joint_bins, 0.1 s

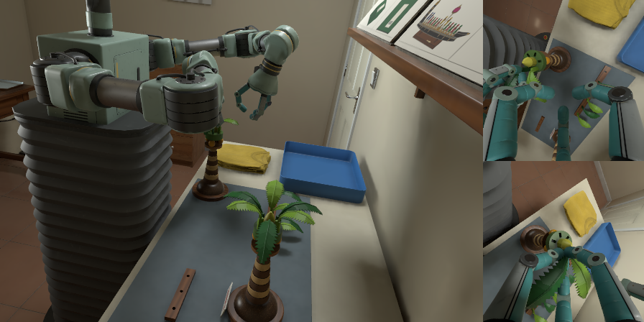R joints 95 22 -87 132 -118 66 -110, 334 89 286, 2 62 -79, 89 35 30, 1, tips 0 -8 146, 9 4 147, -7 4 146. L joints 101 25 -87 92 -116 136 74, 446 115 317, -29 6 -96, 57 81 -12, 30, tips 0 23 133, 20 -11 132, -20 -12 133. Torso joints 431. Base. Camera 571 -909 648, -12 89 -43, 98 18 10

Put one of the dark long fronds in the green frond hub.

127 128 127 128 127 128 128 0 128 128 128 128 128 128 128 128 128 128 128 128 128 128 128 128 54 128 128 128 128 128 128 128 128 128 128 128 128 128
